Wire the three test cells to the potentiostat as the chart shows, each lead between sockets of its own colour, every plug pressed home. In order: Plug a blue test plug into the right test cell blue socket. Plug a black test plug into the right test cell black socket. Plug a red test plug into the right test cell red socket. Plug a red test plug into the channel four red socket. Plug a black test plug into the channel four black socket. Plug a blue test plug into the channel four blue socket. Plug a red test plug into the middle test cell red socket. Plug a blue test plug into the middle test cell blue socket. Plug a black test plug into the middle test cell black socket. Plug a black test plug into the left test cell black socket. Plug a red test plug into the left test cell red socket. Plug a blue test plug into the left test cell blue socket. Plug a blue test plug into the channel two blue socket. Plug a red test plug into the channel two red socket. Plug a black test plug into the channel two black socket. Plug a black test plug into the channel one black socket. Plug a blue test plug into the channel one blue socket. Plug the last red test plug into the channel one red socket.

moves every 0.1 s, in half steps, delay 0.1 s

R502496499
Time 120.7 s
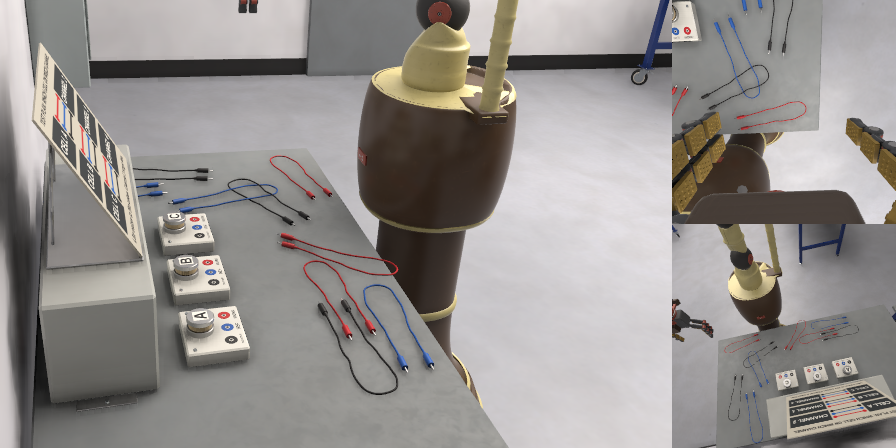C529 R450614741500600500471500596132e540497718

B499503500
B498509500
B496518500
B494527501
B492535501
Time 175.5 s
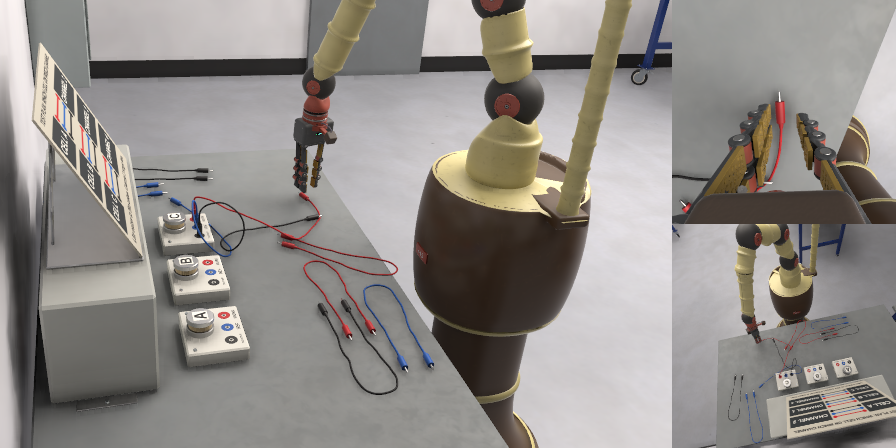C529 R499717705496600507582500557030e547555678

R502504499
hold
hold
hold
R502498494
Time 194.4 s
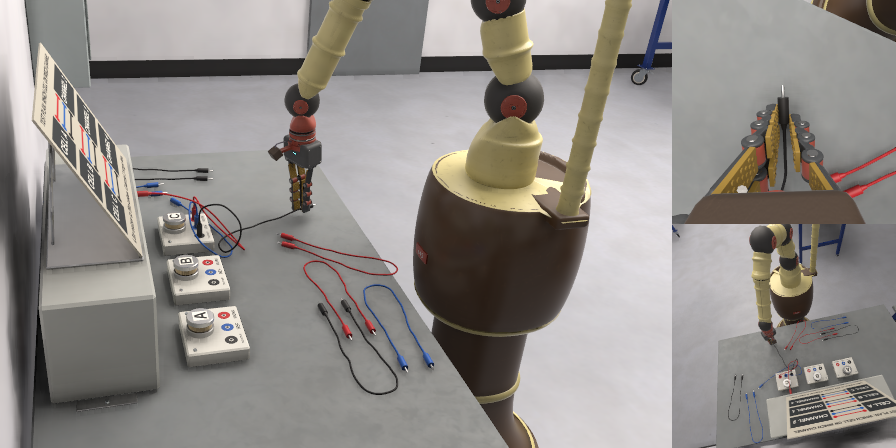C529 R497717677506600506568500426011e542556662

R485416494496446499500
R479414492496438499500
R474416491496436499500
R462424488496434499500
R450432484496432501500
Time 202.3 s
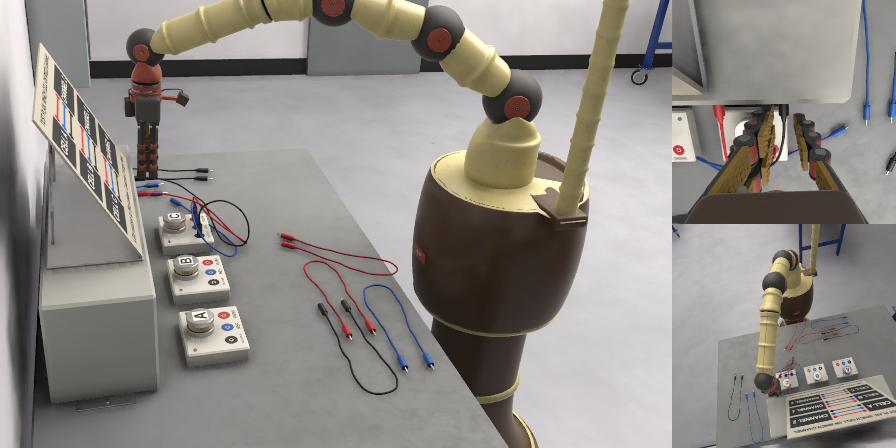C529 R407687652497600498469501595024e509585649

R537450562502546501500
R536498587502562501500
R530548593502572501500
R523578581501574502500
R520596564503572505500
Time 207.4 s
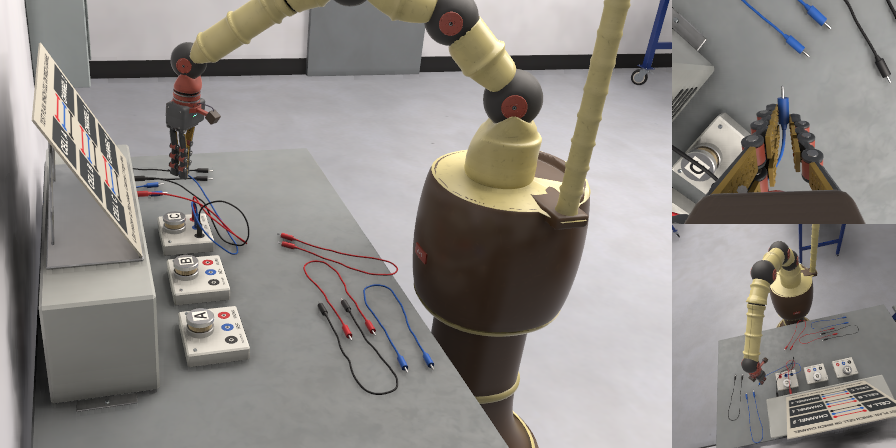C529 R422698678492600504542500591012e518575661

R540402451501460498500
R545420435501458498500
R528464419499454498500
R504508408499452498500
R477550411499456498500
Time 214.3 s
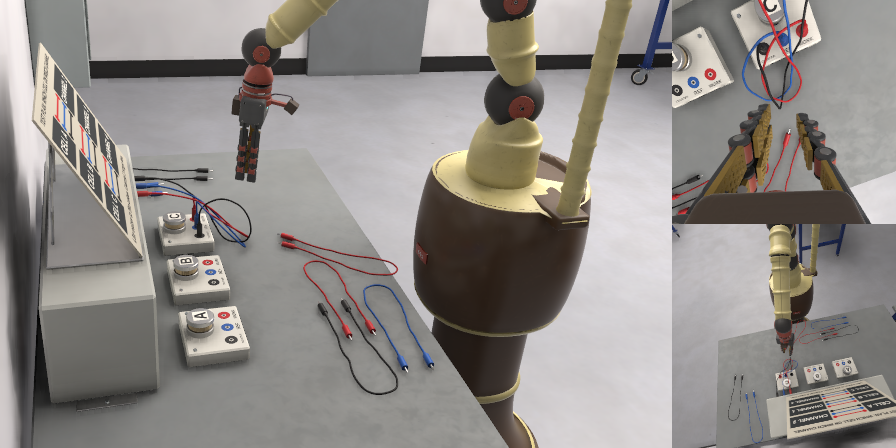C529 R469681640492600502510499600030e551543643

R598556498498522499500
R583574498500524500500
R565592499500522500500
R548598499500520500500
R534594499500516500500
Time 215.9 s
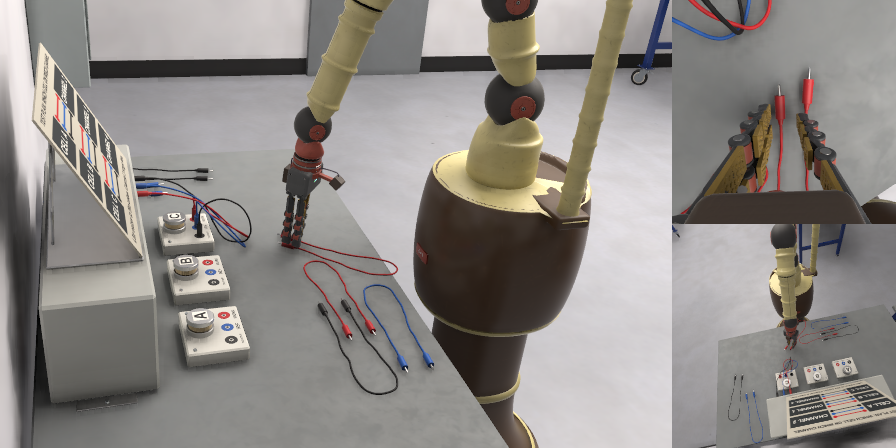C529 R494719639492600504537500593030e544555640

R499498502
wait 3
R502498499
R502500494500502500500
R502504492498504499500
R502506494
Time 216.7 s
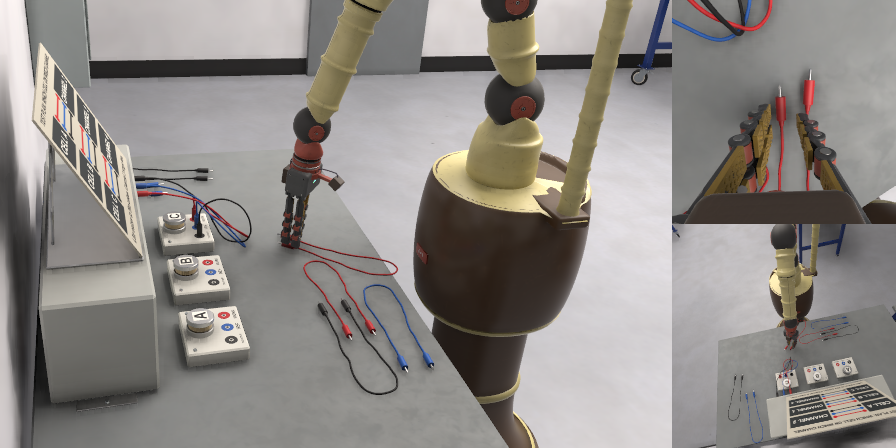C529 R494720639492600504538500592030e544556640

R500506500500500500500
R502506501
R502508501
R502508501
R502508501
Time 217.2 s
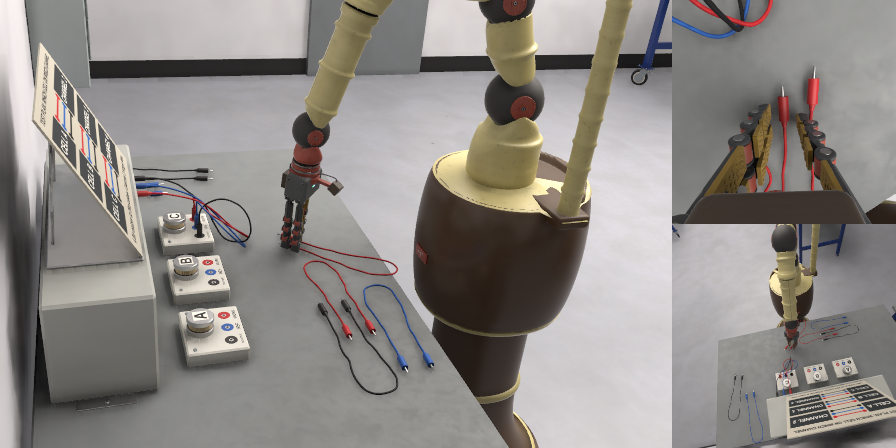C529 R494722638492600503539500592030e542558639

R502508501
R502508501
R502496501
hold
R501498502
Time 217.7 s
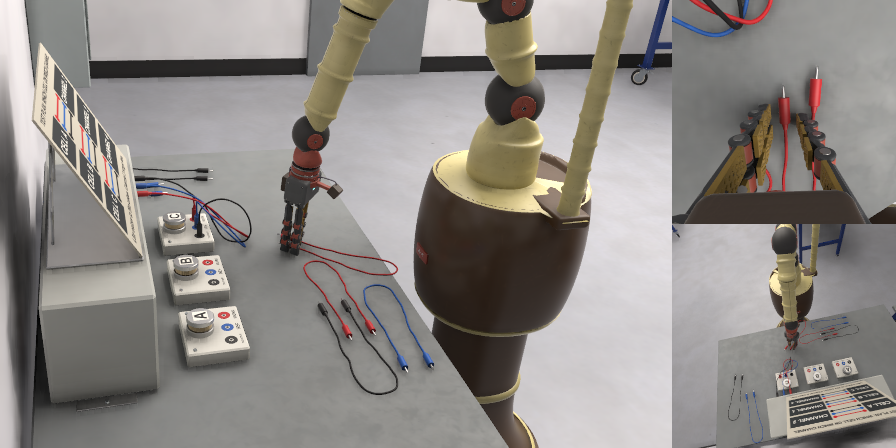C529 R494724638492600503539500592030e541559639

hold
hold
hold
R502498501500500500470
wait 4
R501498502
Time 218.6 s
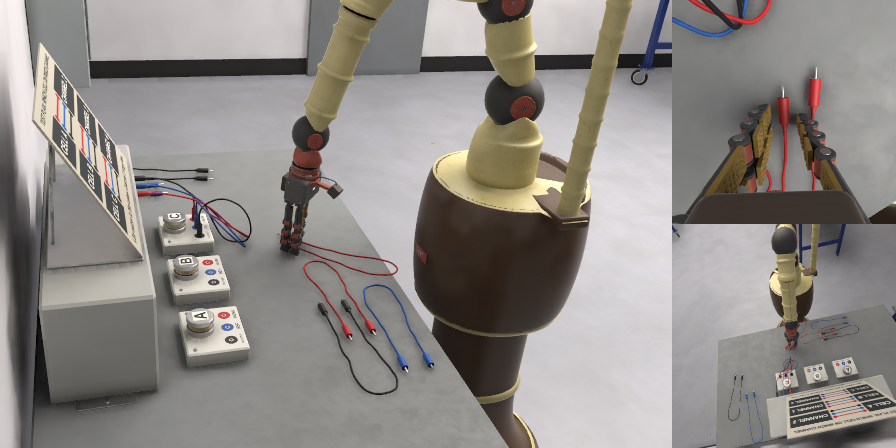C529 R494724638492600503539500592029e541559639

hold
hold
R502496501
hold
hold
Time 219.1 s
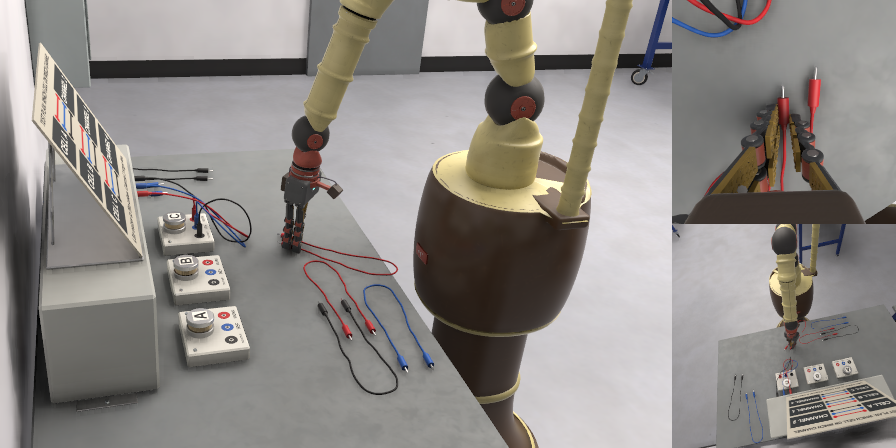C529 R494724638492600503539500592012e541559640

hold
R500486500
R501474498502498501500
R499462496508484500500
R499454496518468501500
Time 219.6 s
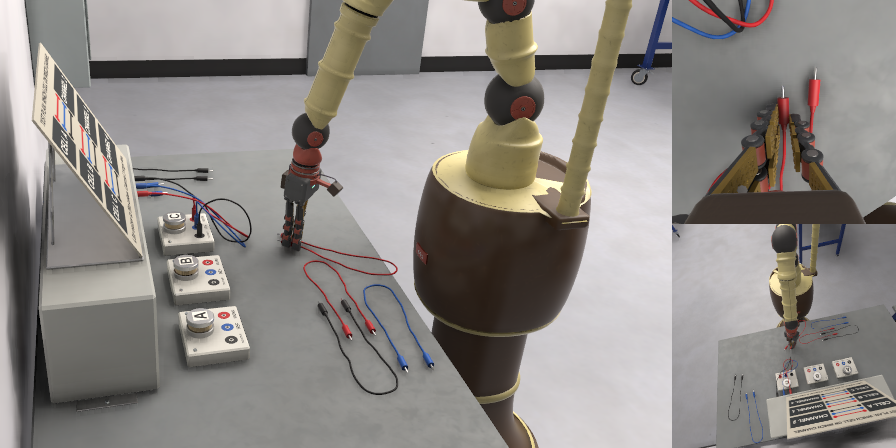C529 R494722638492600504538500592011e543557639

R497448497529454502500
R497444497535446499500
R495442496540440498500
R495444495542438497500
R495444495544436498500
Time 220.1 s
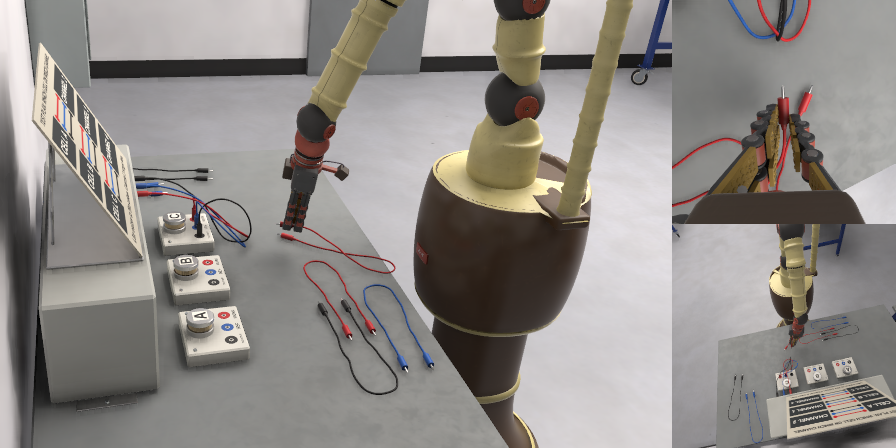C529 R493708636486596525496474597011e554552632

R495444496544436498500
R495444495545438496500
R492444492547438496500
R489444489549438497500
R488448484549440497500
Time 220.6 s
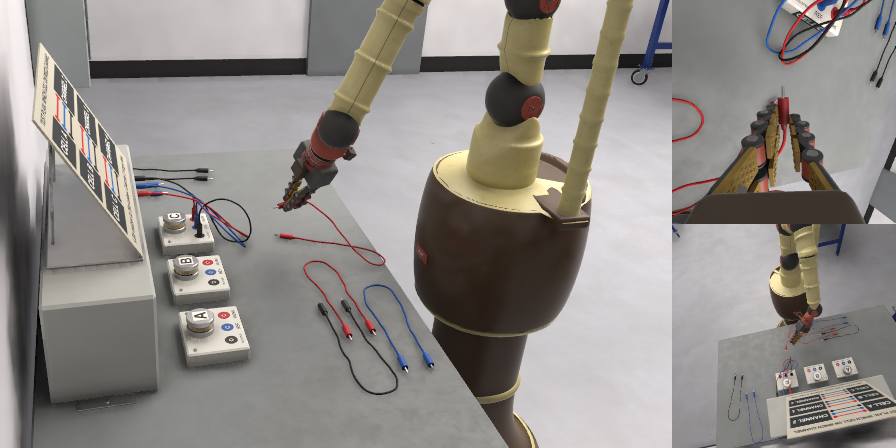C529 R491694634467581548445442560011e564549624

R487454480549440495500
R483460472551438497500
R477476465552438500500
R474490460554438500500
R470502459556440501500
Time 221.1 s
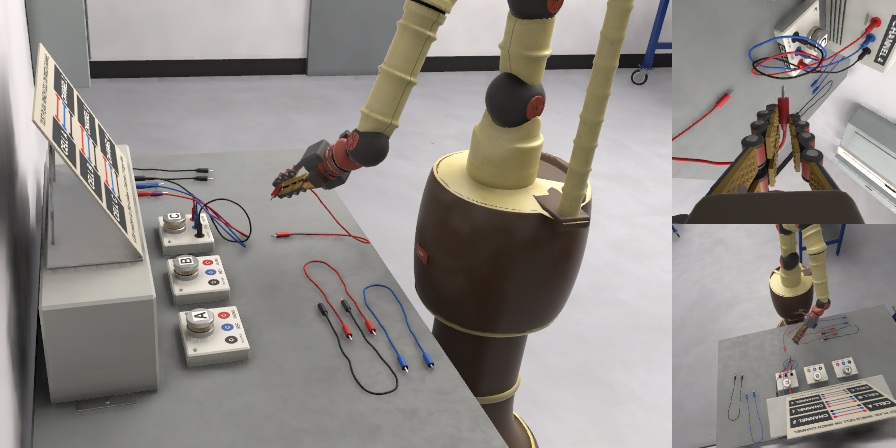C529 R486683627439558554427432491011e568550617

R467510462555442503500
R465516468555444505500
R462518471554446507500
R461518475556448509500
R460520479558452510500
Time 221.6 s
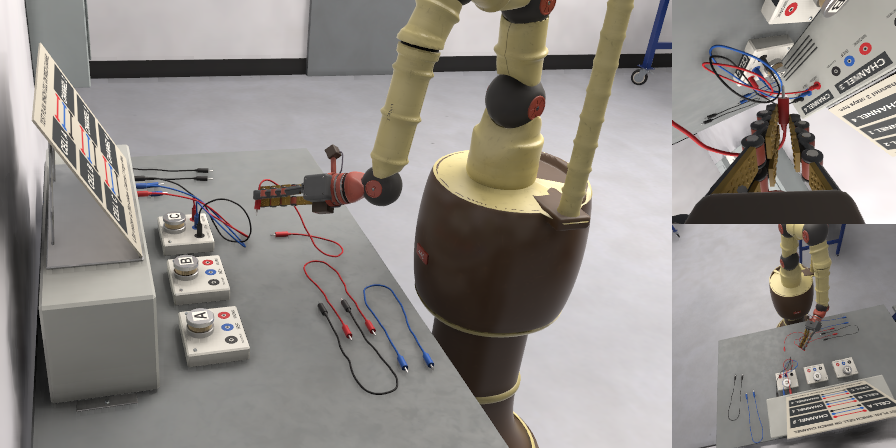C529 R476686616413532538451454426011e560563608

R461522483555456511500
R461524485549460511500
R462528488541466511500
R461528489531474508500
R463532490517486505500
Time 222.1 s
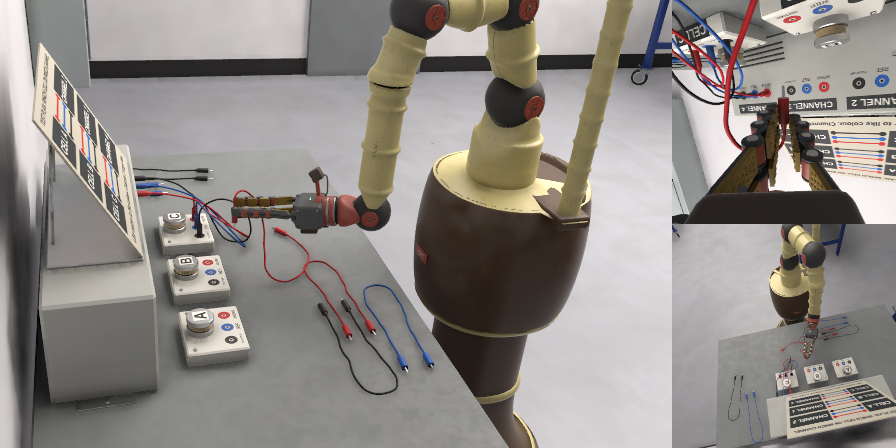C529 R464692610401511511488494401011e546580609

R465534490
R469538492502498501500
R472540495
R478538498
R485532500
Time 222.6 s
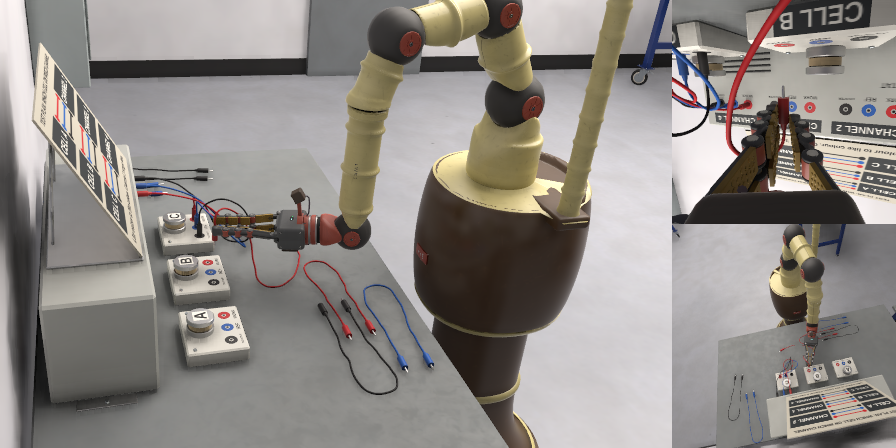C529 R455702606400508504496502400011e537593609

R491524502
R496516501
R498508501
hold
hold
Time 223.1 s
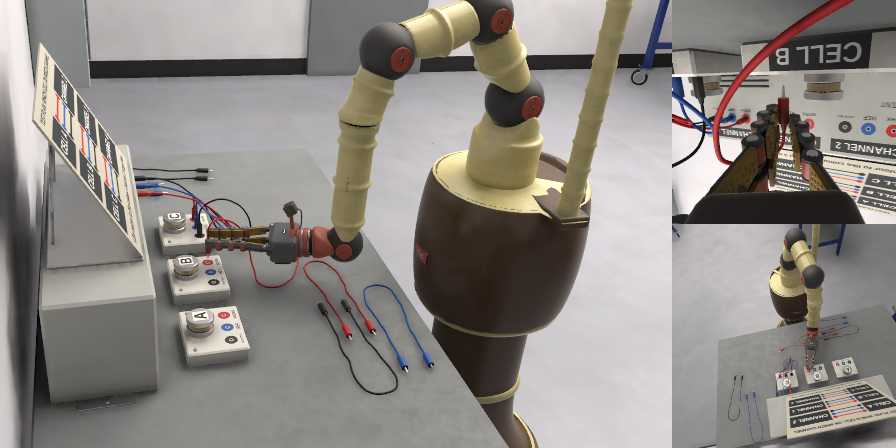C529 R452708605400508505496502400011e534599608

hold
hold
hold
R501500502501500502500
R501504504503500505500
R501508504
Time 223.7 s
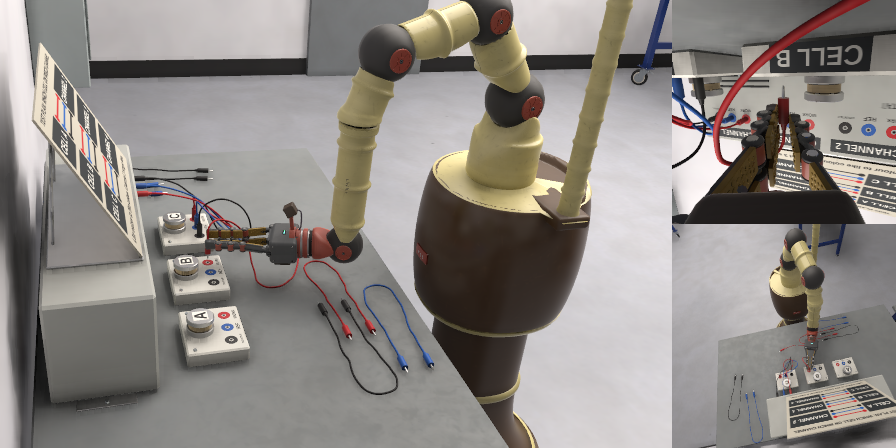C529 R452709605400507505495503400011e534600608

R501508502
R503506503
R503506503
R501506502
R501508502
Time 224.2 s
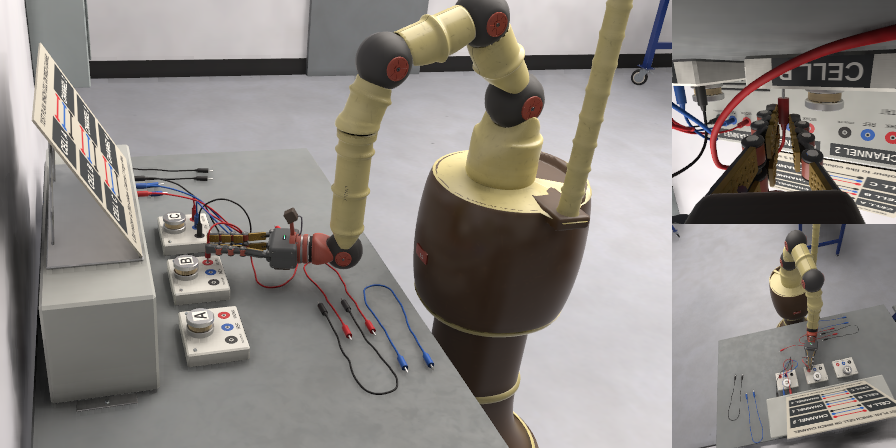C529 R452712606400506505495503400011e533603608

R501508502
R501508502
R501510502
R503510503
R503512503
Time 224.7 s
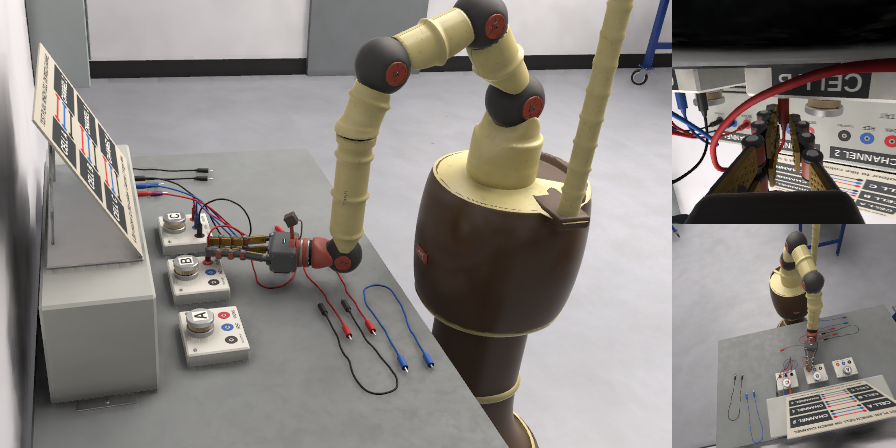C529 R452713606400505505495503400011e533606608

R503514503
R503518503
R503520503
R503518503
R503520503
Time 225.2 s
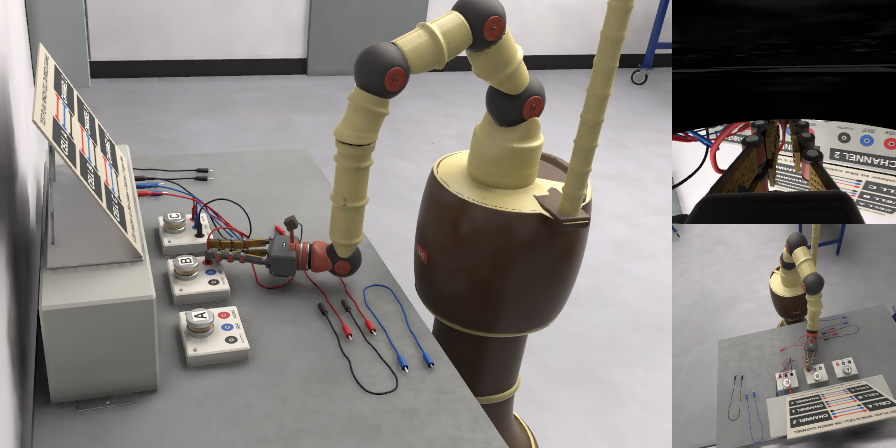C529 R452715606400504505495503400011e532608607

R505524504
R501498502501500496500
R503494503
hold
hold
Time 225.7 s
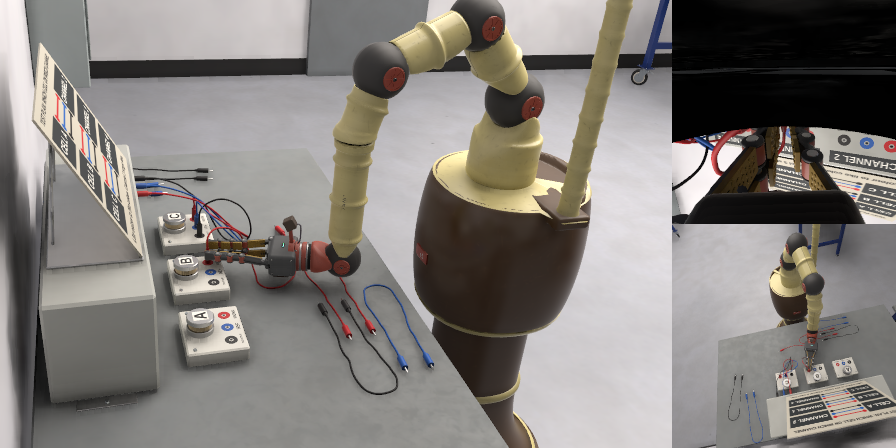C529 R451715606400505505495504400011e532608607

hold
hold
R503496503
hold
hold
hold
R503496503500500500512
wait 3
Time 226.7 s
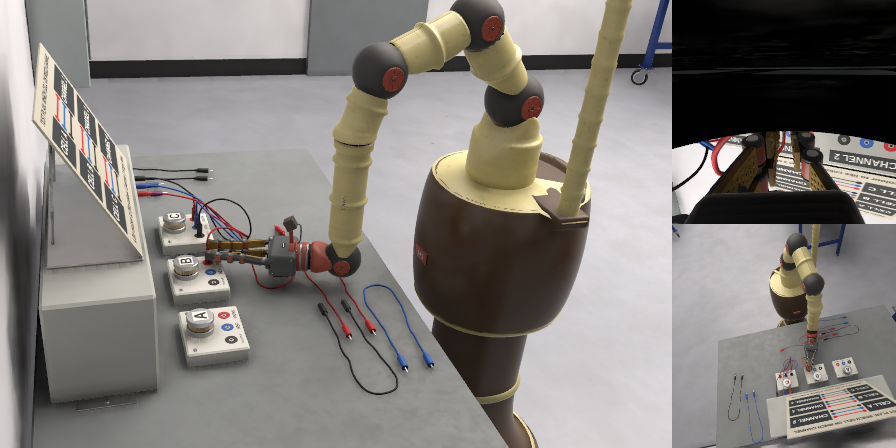C529 R451715606400505505495503400011e532608607

hold
hold
R499496502
hold
hold
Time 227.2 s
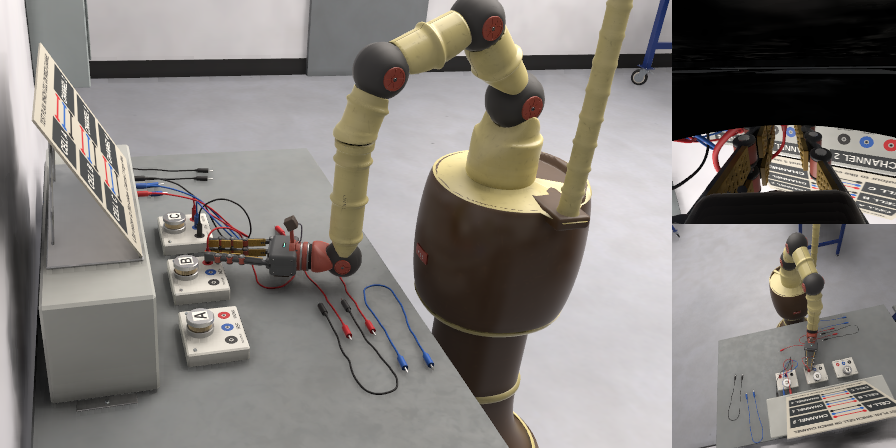C529 R452715606400505505495503400024e532608607

R504496501500500500507
R516492502499500498500
R531484502495500496500
R543474501480506497500
R548466501462514496500
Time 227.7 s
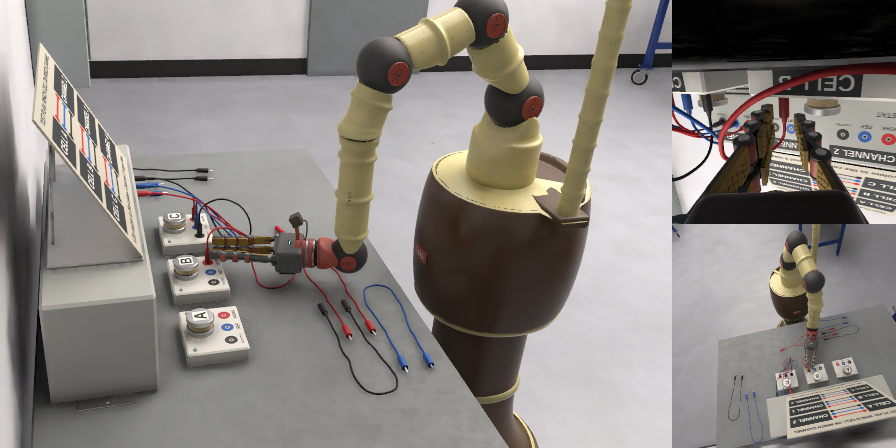C529 R456713606400507505495500400023e534605607

R544454500443524495500
R539444500431532496500
R534436503422538497500
R528432505418542498500
R520430503418544503500
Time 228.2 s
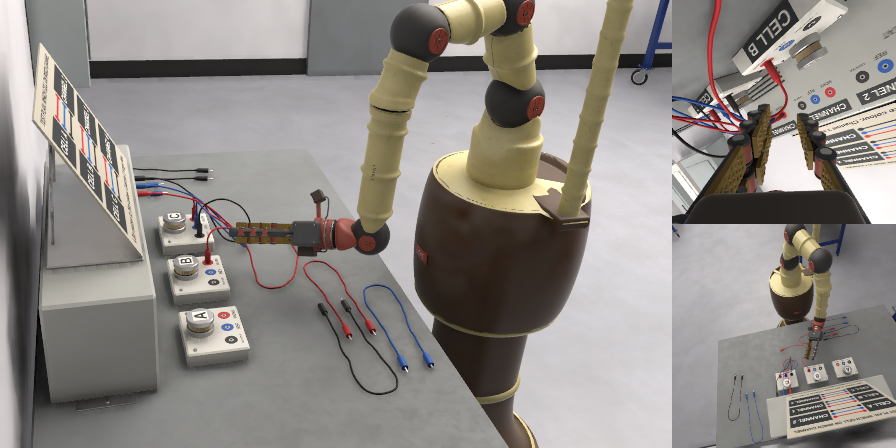C529 R467700606405519524470446422030e547587601

R514428504420548505500
R510430509421552507500
R506430516421556509500
R503434528424560512500
R498438539425564515500
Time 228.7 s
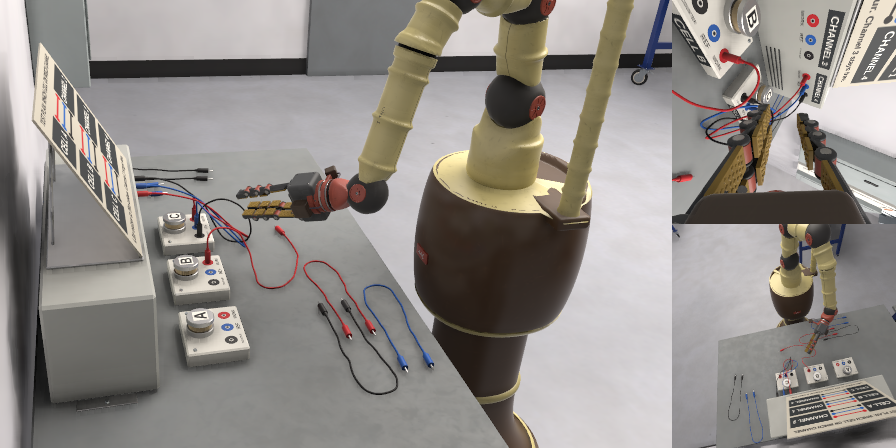C529 R470683608419537545457410497030e562565606

R490450551429570518500
R484458560433574519500
R481470563436578522500
R480478567437580524500
R479486569441584527500
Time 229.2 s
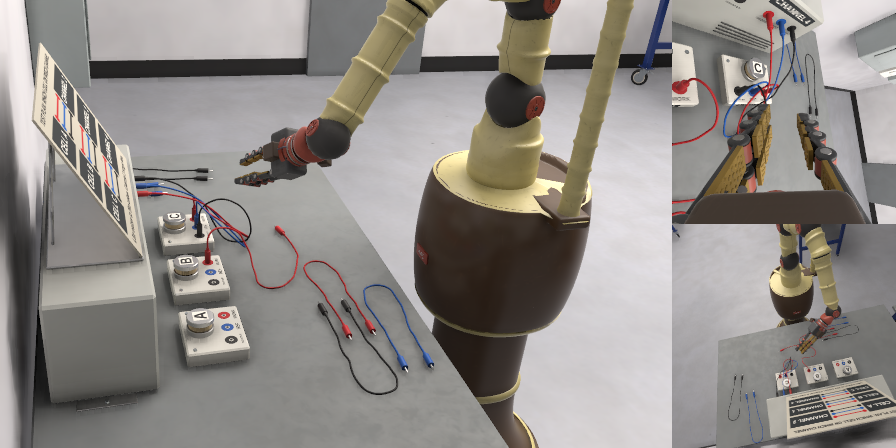C529 R467672622446558561498427568031e564554616

R477488568445586528500
R476492566449586527500
R474492565453586529500
R474496565457588528500
R472496563459590528500
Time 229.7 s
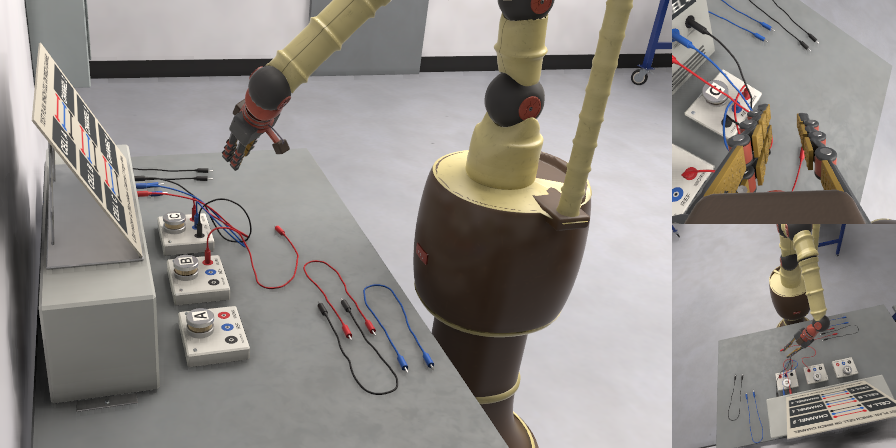C529 R460671639478578558572473564030e556553626

R470498562463592527500
R469500562466594526500
R469504560467594522500
R465502559469594523500
R465504559472596519500
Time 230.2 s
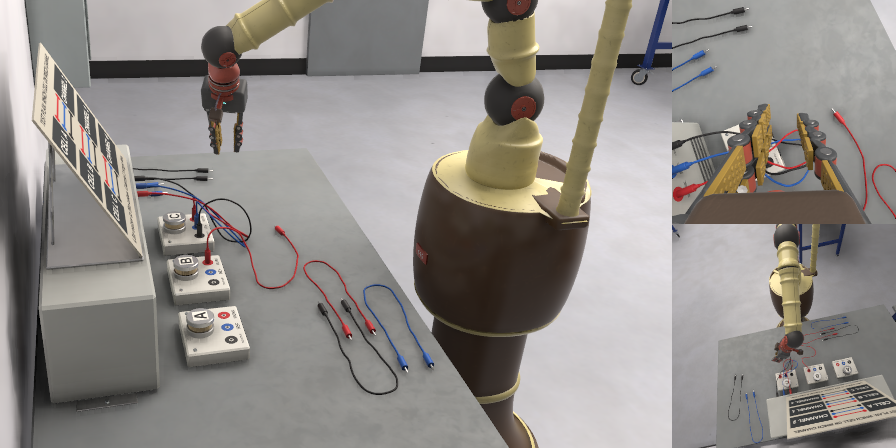C529 R451672655502592538599504486030e544557638

R466504555472594517500
R468504547475590514500
R474502541478582511500
R481500530483568508500
R488500520488550507500
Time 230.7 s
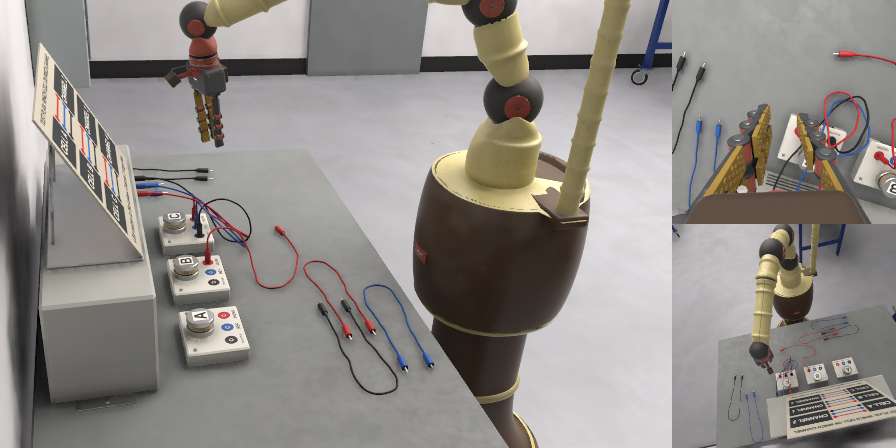C529 R442674669510599510554503416031e533564652

R496496507493528504500
R502498501
hold
hold
hold
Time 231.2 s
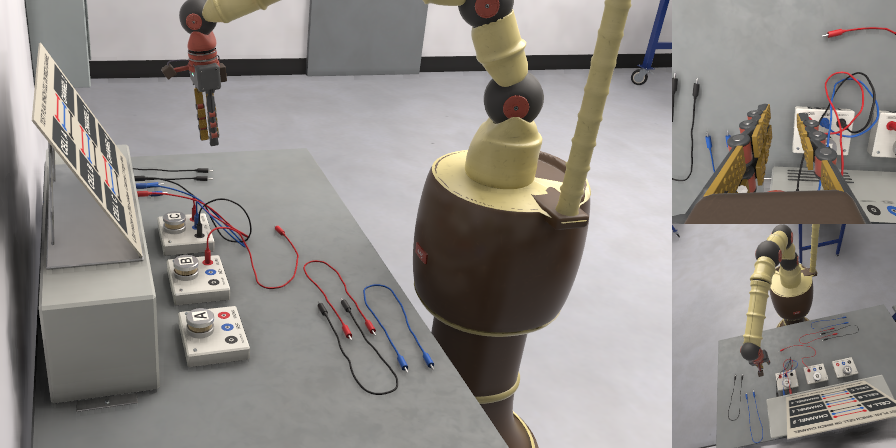C529 R441674670509599503538499408031e532566656

hold
R504496499
R507494498
hold
hold
hold
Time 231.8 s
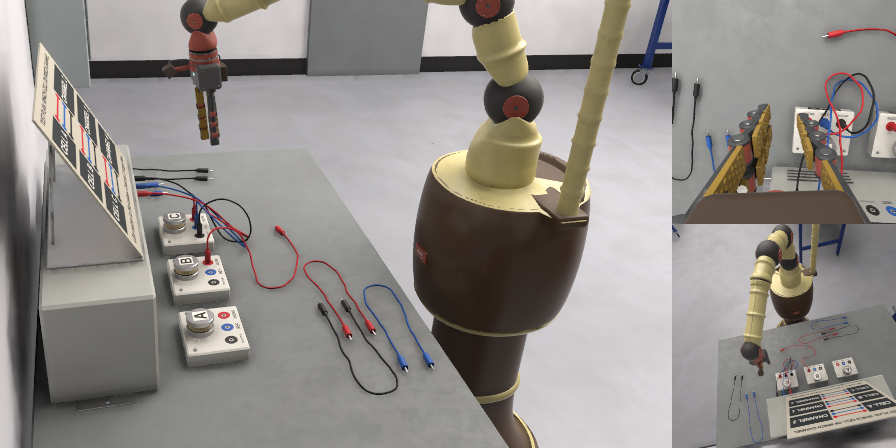C529 R441673670509600503538500408031e532565656

R502498499 B500499500
B500492500
B500478500
B500464500
B500455499
B499450499
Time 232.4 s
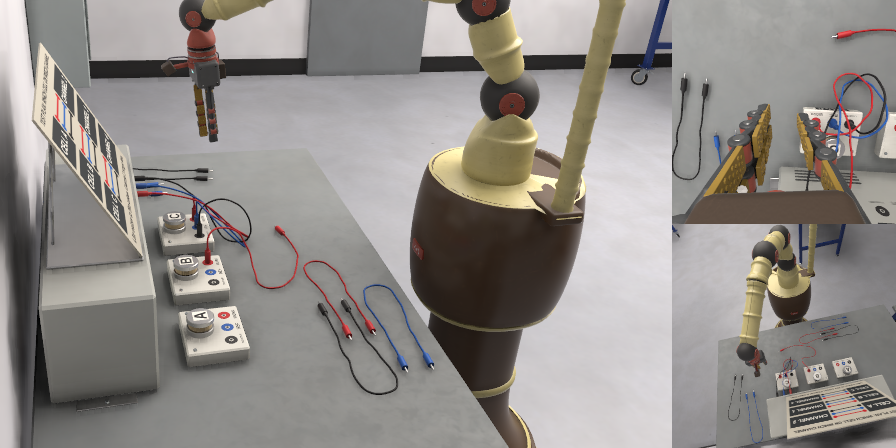C529 R439673677509599504539500408030e529566664

B499451499
B500458500
B500469500
B500483500
hold
